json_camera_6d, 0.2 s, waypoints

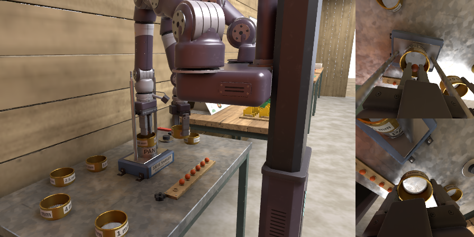R 13 51 1124, 2 97 24, -42 -21 88, 80. L -124 50 1025, 2 97 23, 51 -21 83, 18. Base. Camera 1210, -2 -97 -24
{"right": {"position": [0.013, 0.051, 1.124], "rotation": [-0.909, 0.120, -0.399, -0.416, -0.214, 0.884], "gripper": 0.080}, "left": {"position": [-0.124, 0.050, 1.025], "rotation": [-0.861, -0.102, 0.499, 0.509, -0.212, 0.834], "gripper": 0.018}, "base": [0.000, 0.000, 0.000]}

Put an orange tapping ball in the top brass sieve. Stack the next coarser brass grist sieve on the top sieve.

{"right": {"position": [0.013, 0.051, 1.124], "rotation": [-0.909, 0.120, -0.399, -0.416, -0.215, 0.883], "gripper": 0.070}, "left": {"position": [-0.125, 0.077, 1.032], "rotation": [-0.860, -0.105, 0.498, 0.509, -0.214, 0.834], "gripper": 0.009}, "base": [0.000, 0.000, 0.000]}
